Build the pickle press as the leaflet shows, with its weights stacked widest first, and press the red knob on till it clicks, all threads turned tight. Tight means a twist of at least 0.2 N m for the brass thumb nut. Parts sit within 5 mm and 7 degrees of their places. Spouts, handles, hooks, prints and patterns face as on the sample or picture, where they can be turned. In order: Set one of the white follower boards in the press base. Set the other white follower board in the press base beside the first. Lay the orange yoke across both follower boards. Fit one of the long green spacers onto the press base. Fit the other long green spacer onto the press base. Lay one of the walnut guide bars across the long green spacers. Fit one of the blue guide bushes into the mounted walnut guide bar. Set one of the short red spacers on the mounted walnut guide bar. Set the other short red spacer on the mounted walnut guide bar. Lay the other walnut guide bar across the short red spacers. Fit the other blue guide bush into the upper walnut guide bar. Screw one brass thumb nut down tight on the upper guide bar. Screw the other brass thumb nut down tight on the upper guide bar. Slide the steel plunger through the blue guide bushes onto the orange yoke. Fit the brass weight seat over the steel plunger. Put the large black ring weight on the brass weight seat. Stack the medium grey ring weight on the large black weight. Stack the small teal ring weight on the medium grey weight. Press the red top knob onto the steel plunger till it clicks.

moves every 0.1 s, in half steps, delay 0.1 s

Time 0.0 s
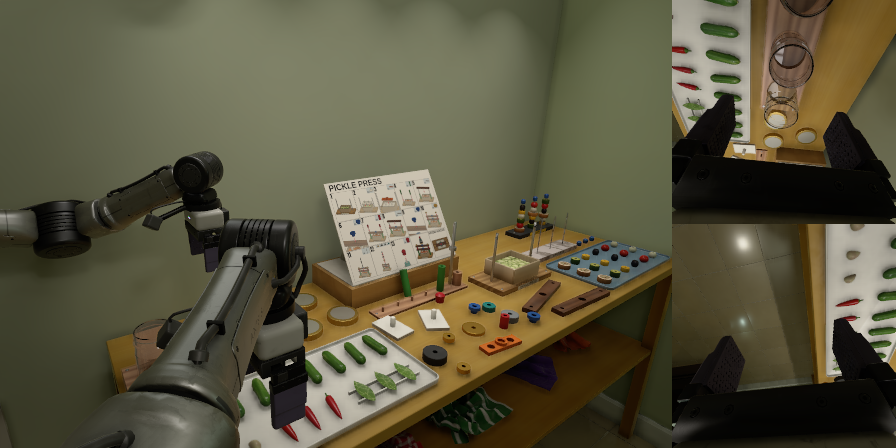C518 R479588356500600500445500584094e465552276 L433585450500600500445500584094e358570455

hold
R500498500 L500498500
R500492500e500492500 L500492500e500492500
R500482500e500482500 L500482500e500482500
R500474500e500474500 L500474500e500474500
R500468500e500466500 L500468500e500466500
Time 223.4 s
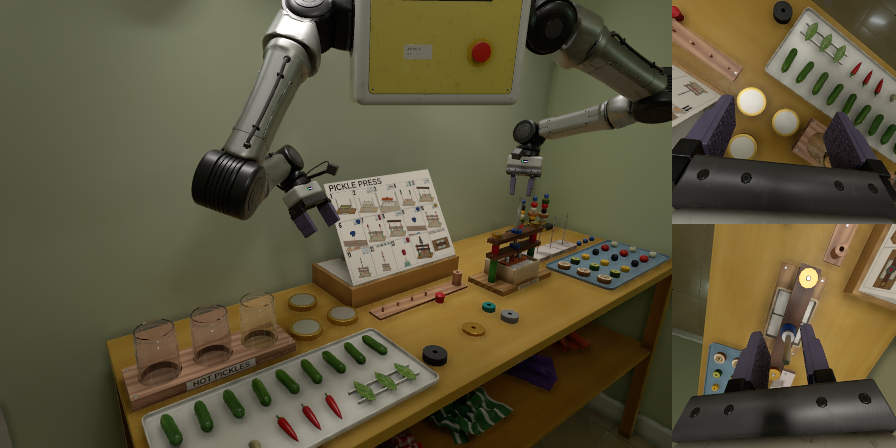C518 R634578554484594470412500547044e686505506 L491581491552579468450498414094e454539425

R444542416490506507500
R445544418489506505500
R445548420489506505500
R446552422490506507500e487534483
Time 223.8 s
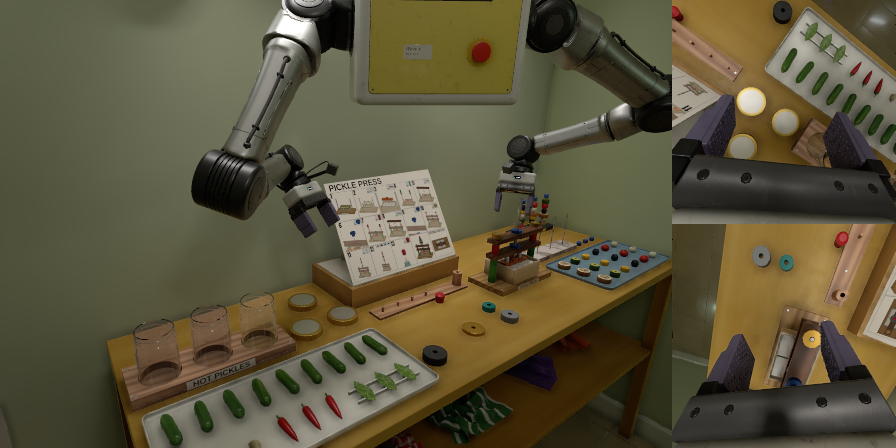C518 R622588536479591464414500551076e684512501 L491581491552579468450498414094e454539425

R448556424488508508500
R449558427488508508500
R452564429488508510500
R453568433488508510500
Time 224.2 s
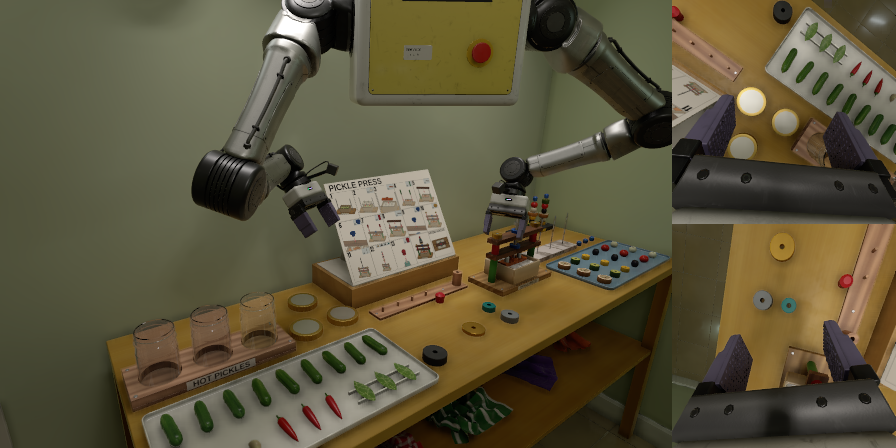C518 R610600519471586457417500556076e680521496 L491581491552579468450498414094e454539425

R456572436488506508500
R457574438488506508500
R460576441490506509500
R460578443490508509500
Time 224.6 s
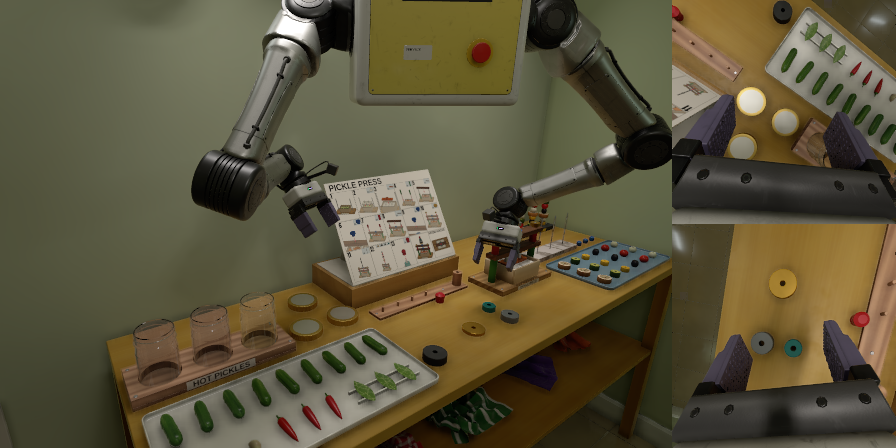C518 R600617505463579451420500560076e671533491 L491581491552579468450498414094e454539425

R461578445490508507500
R461576447492506507500
R468564455493504506500
R478544469495504504500
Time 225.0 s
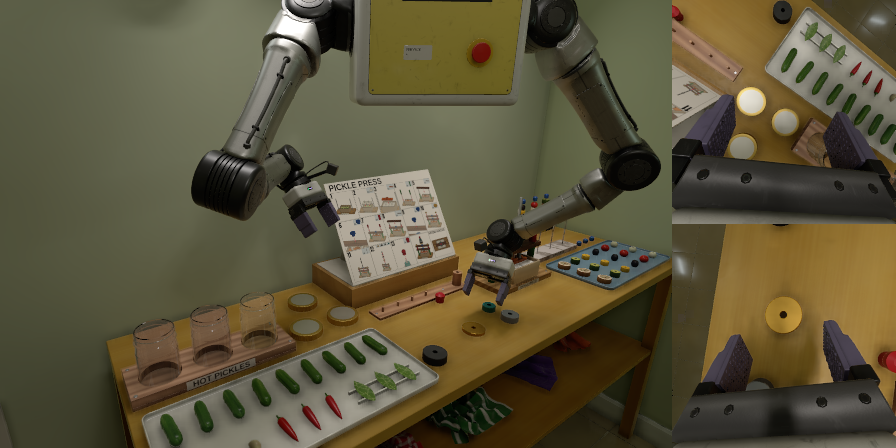C518 R591634493456573447423500564076e660543486 L491581491552579468450498414094e454539425

R489524484497502503500
R496510493
hold
hold
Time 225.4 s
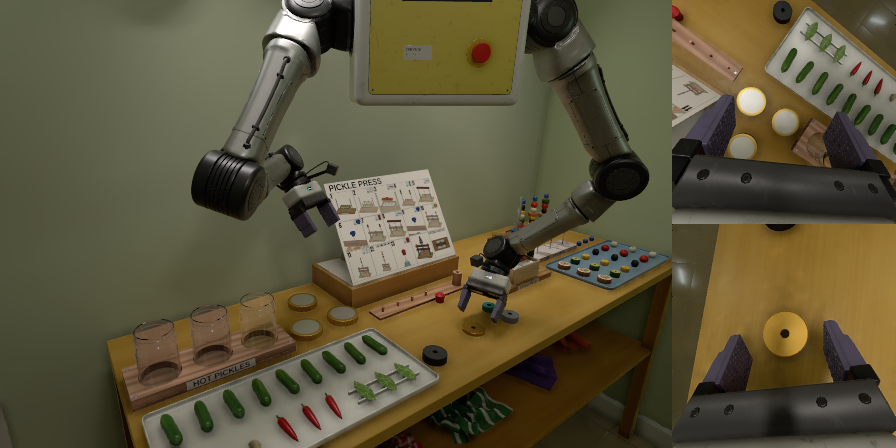C518 R589639489454571446424500565076e657545485 L491581491552579468450498414094e454539425

hold
R496508495
R490516486
R484522482
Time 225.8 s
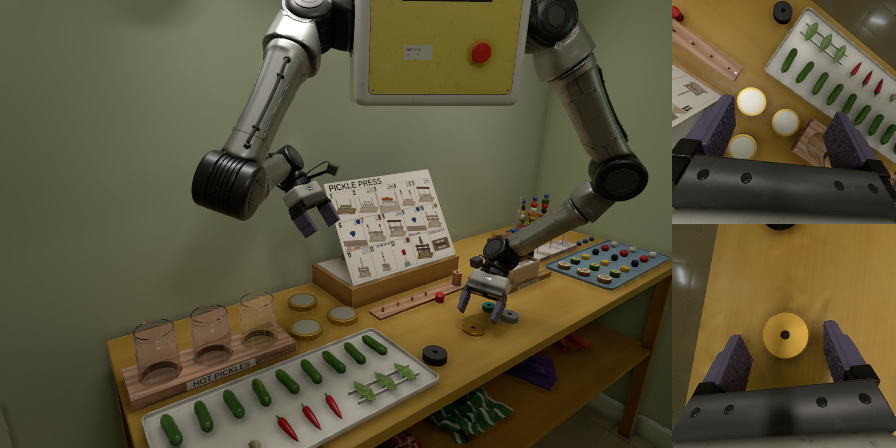C518 R588640488454571446424500565076e655546484 L491581491552579468450498414094e454539425

R487522483
R490518486
R493514490
R496508495
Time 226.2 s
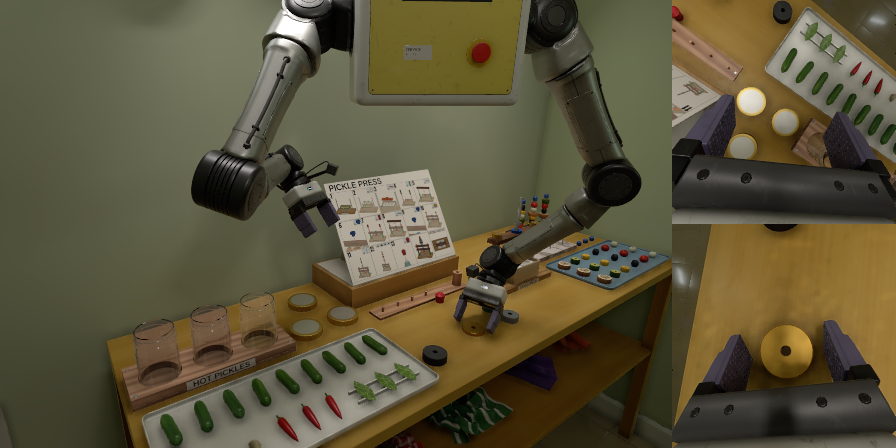C518 R586644485454571446424500565076e652548483 L491581491552579468450498414094e454539425

R498502499
hold
R500500500500500500460
R500500500500500500460
R500500500500500500460
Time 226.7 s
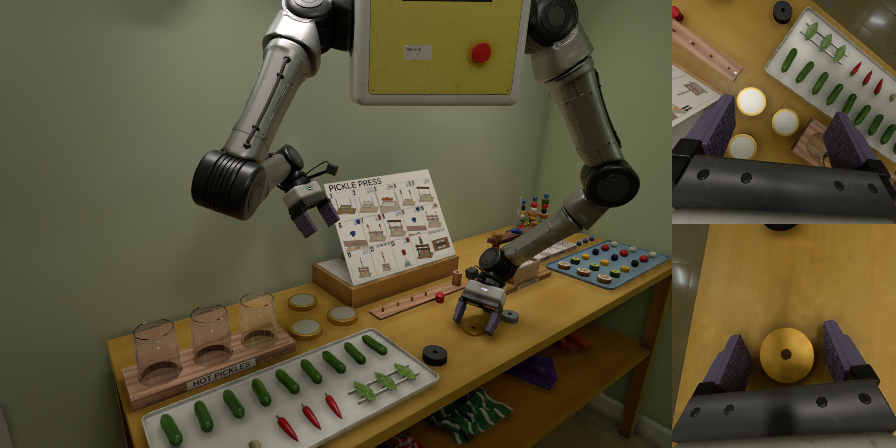C518 R585645484454571446424500565072e651549483 L491581491552579468450498414094e454539425

R500500500500500500460
R500500500500500500460
R500500500500500500490
R501490502500500500490
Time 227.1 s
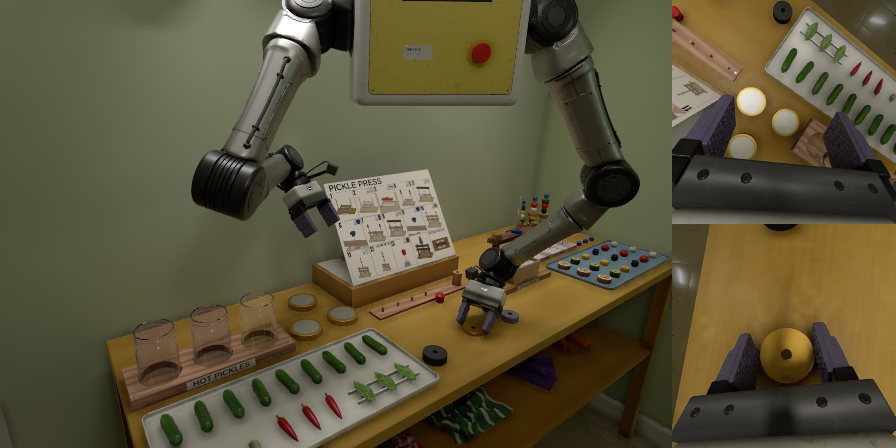C518 R585645484454571446424500565057e651549483 L491581491552579468450498414094e454539425

R501474504500502500490
R510452514500506500500
R523434529498510501500
R533422540498514501500
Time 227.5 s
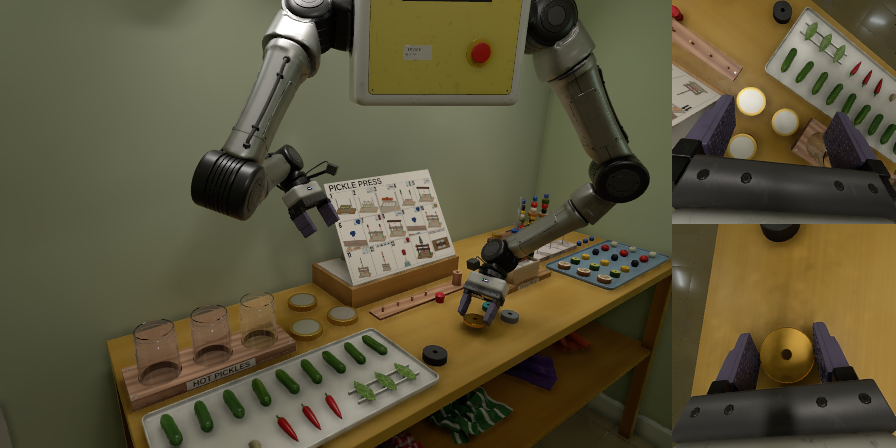C518 R588635488452571448427500568057e659544483 L491581491552579468450498414094e454539425

R536414546500518500500e566442512
R537412547500518500500
R538412551498518501500
R538412549498518501500
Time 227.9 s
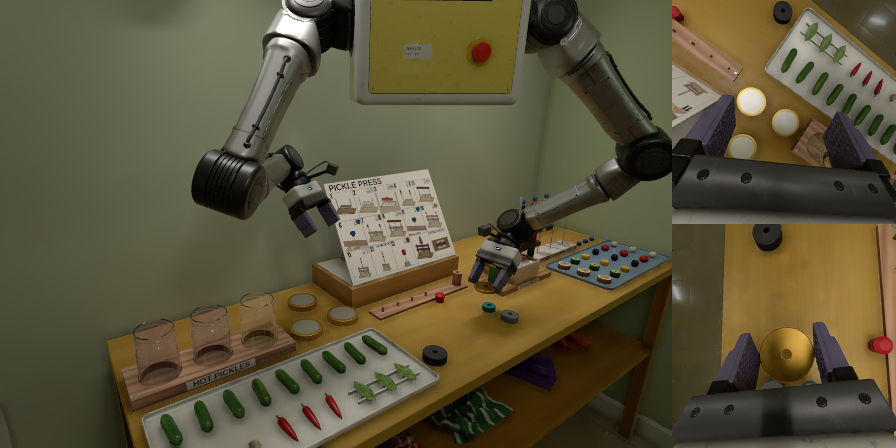C518 R596616498446571455437500577057e673530485 L491581491552579468450498413094e454539425

R538412549501518502500
R541416553501518502500
R543420554500518500500
R544422558500518500500
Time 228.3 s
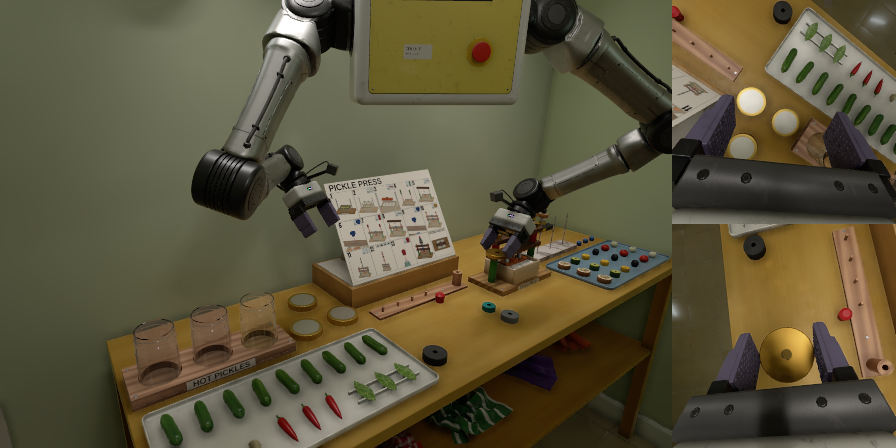C518 R605597510440571463448500585057e684514487 L491581491552579468450498413094e454539425

R548426563500518500500
R553434568500518500500
R556440569500518500500
R557446573501520502500
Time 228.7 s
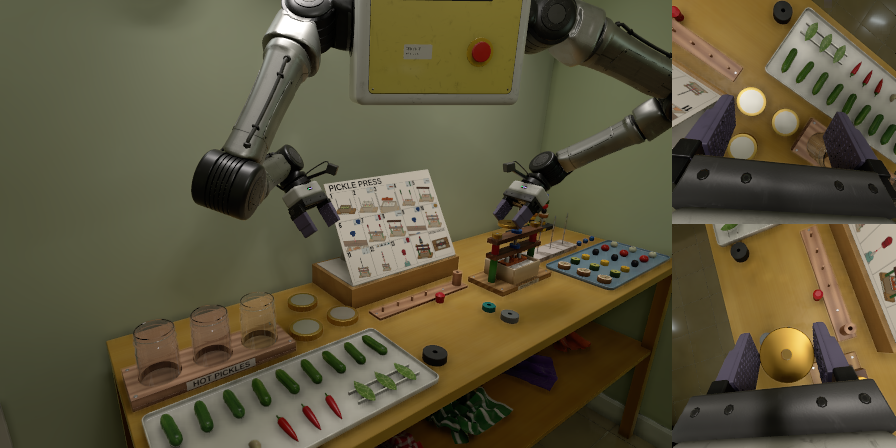C518 R616582524435571472461500592057e691499491 L491581491552579468450498414094e454539425

R561452578501520502500
R563460579500518500500
R563464579500514500500
R564468581500514500500
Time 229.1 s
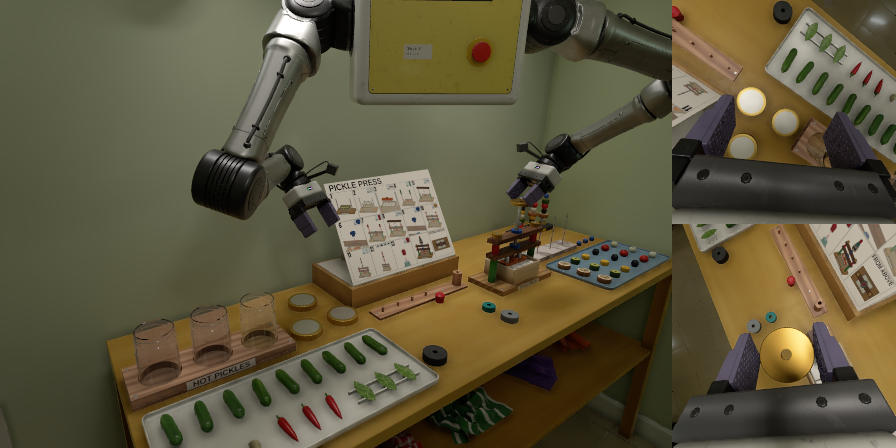C518 R630573542432571481473500596057e693490494 L491581491552579468450498414094e454539425

R566472583500514500500
R563480579500516500500
R558490575500522500500
R547504559500520500500
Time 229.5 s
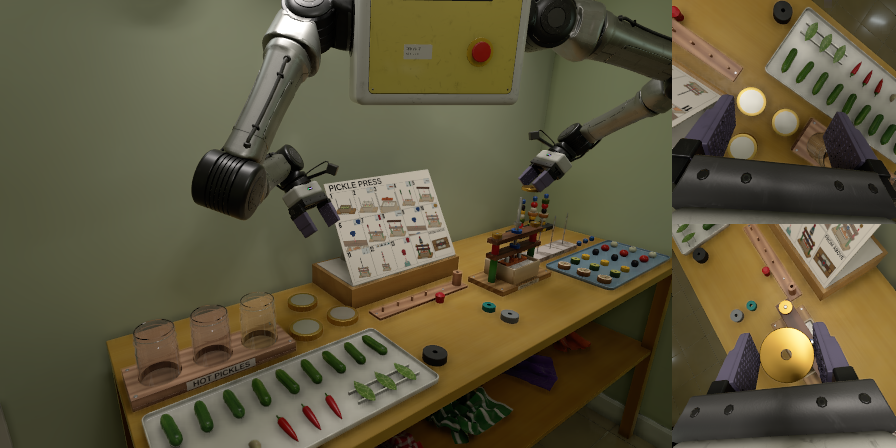C518 R644568559429570490486500599057e693492496 L491581491552579468450498414094e454539425

R533518540499512498500
R514520521499506498500
R504512507
hold
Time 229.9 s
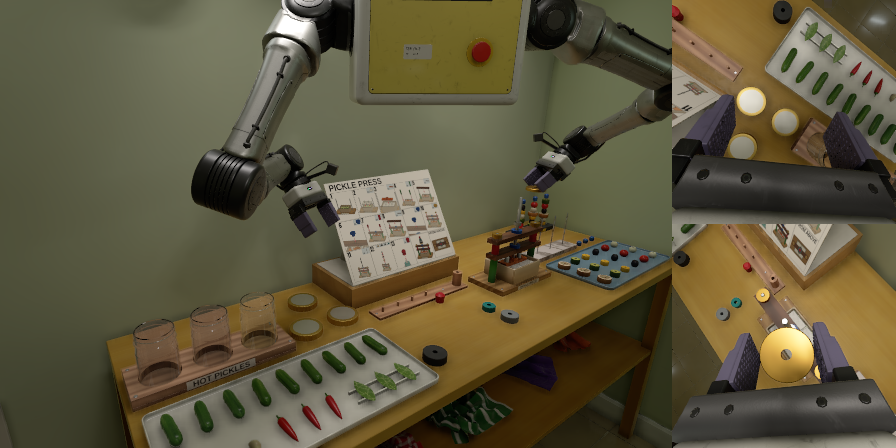C518 R648571565429571494492500600057e691497498 L491581491552579468450498414094e454539425

hold
hold
R487502500
R472504498
R462506497
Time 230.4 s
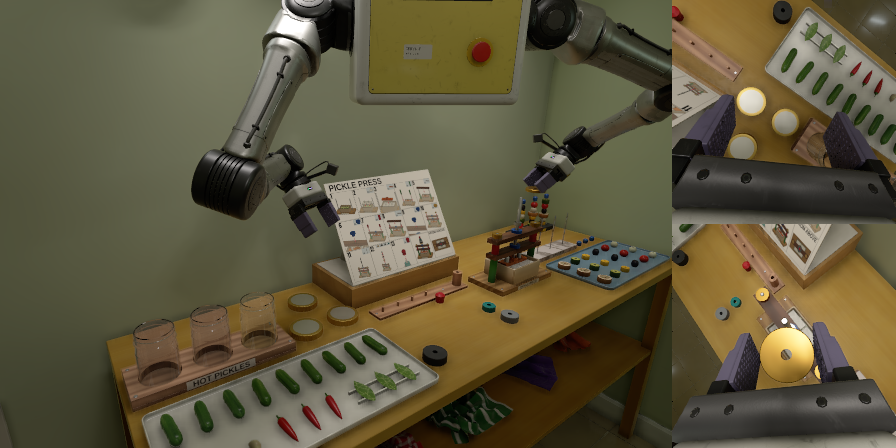C518 R647572565430571494492501600057e691498498 L491581491552579468450498414094e454539425

R462506497
R468508499
R477510499
R487512500
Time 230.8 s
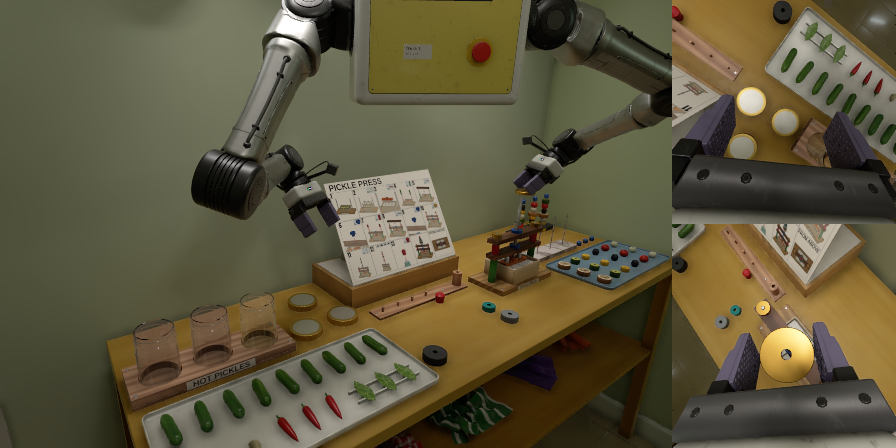C518 R639574564430571494492500600057e690501498 L491581491552579468450498414094e454539425

R498514499
R500512500
R500510500
hold
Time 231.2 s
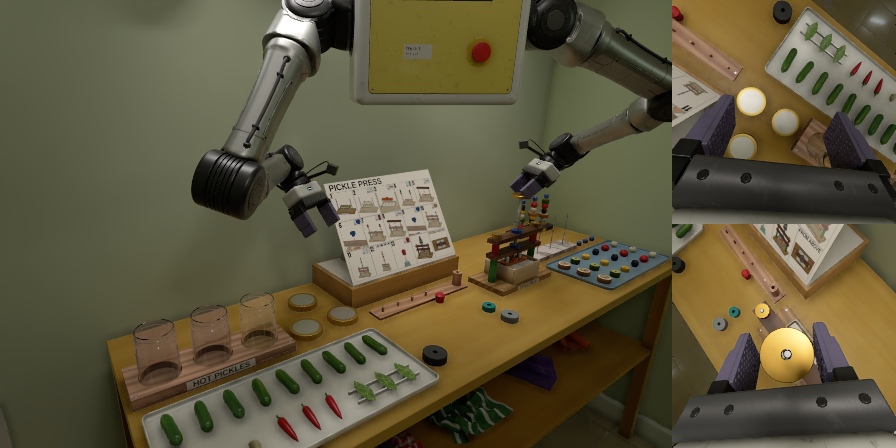C518 R638577564430571494492500600057e689503498 L491581491552579468450498414094e454539425

R502502499
hold
hold
R500516500
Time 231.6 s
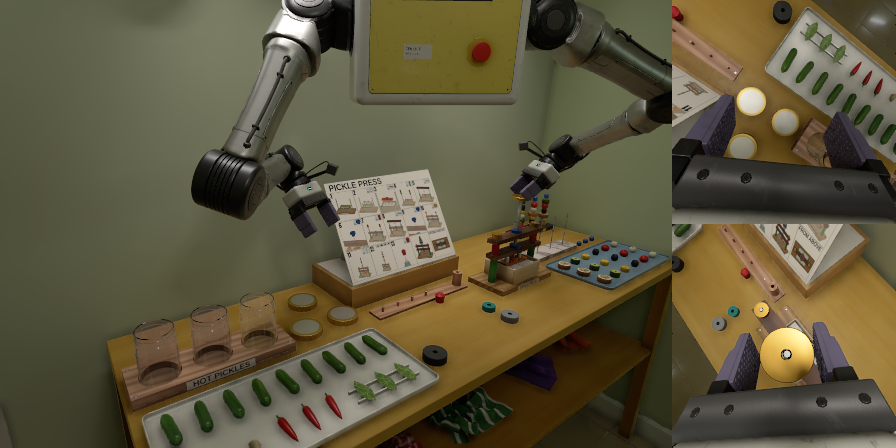C518 R638577564430571494492500600057e689503498 L491581491552579468450498414094e454539425

R500536500
R498550501
R501558502
R500556500
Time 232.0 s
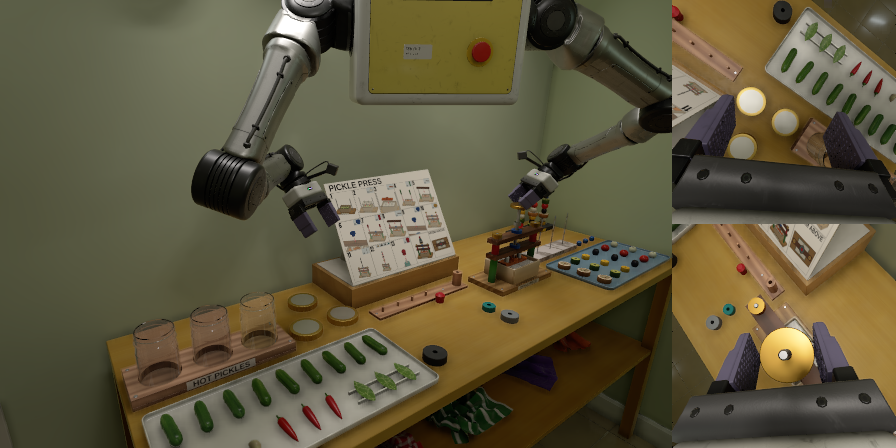C518 R638588564429571494492500600057e685511499 L491581491552579468450498414094e454539425

R499548498
R502534499
R502520501
hold
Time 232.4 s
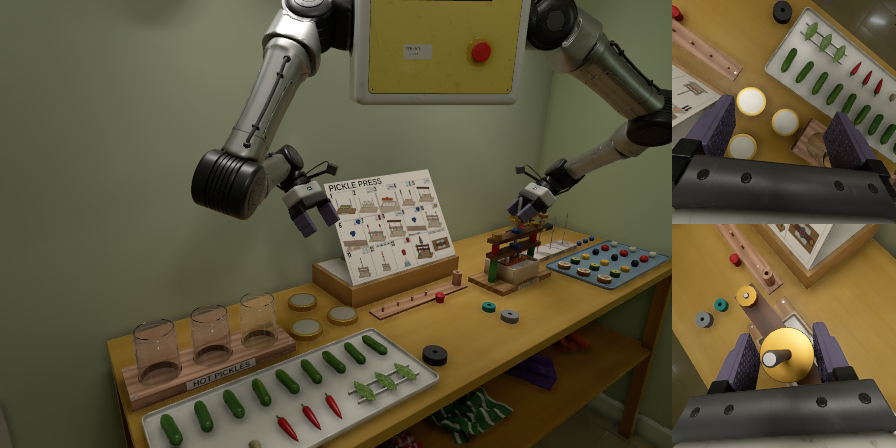C518 R638596564430571494492500600057e681517500 L491581491552579468450498414094e454539425

R500500500
hold
R500500500
hold
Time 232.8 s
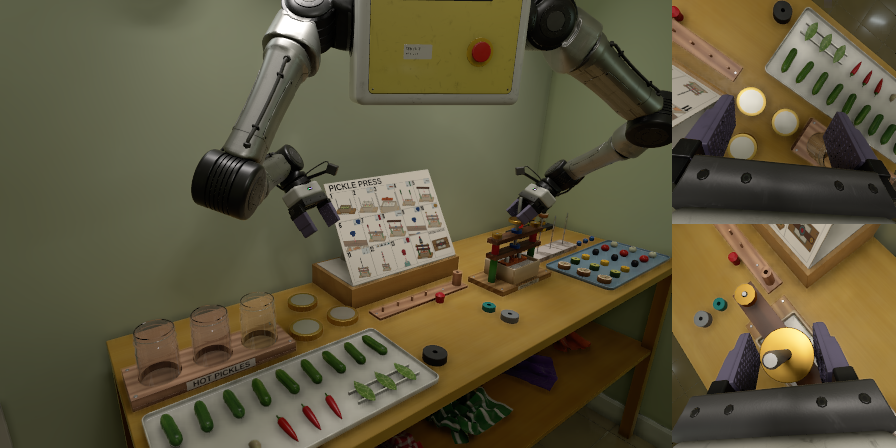C518 R638596564430571494492500600057e681517500 L491581491552579468450498414094e454539425

R500500500500502500511
hold
R500500500500500500500
hold
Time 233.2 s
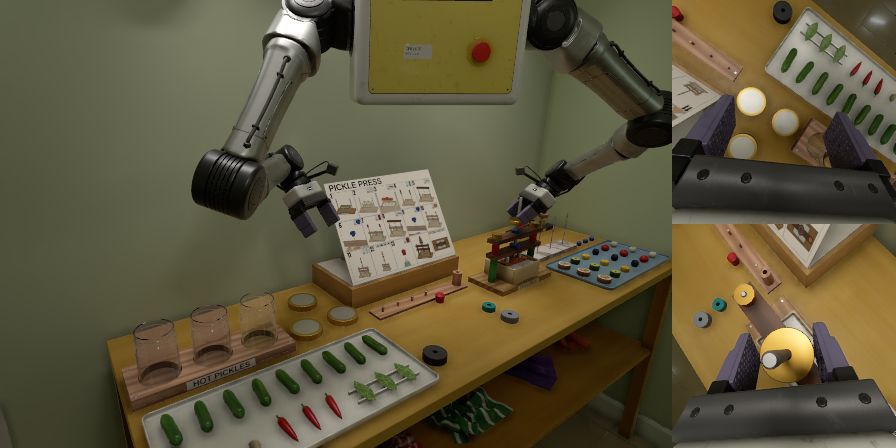C518 R638596564430571495493500600057e681517500 L491581491552579468450498414094e454539425

hold
hold
R502498499
R513488500
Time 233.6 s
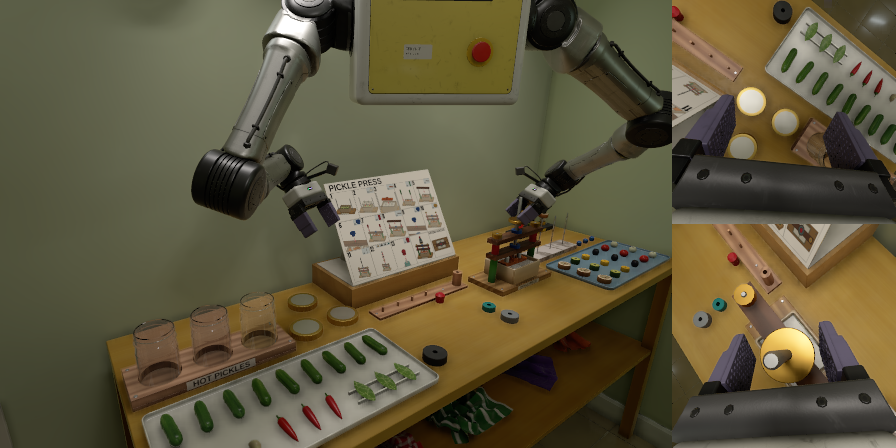C518 R638596564430571495493500600068e682517500 L491581491552579468450498414094e454539425

R523476501
R532466503
R536462502500500500506
R529458500500498500500
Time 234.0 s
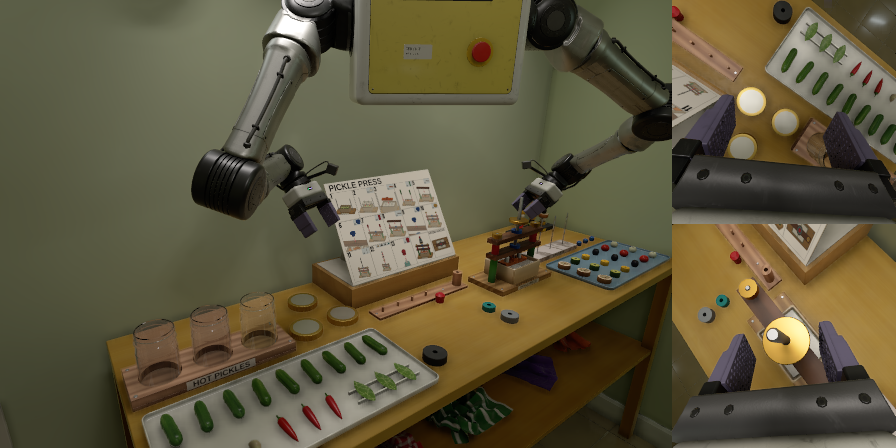C518 R644589564430571495493500600068e685511499 L491581491552579468450498414094e454539425

R519450494
R499432484501496502500
R481418470500492500500
R467414458500490500500
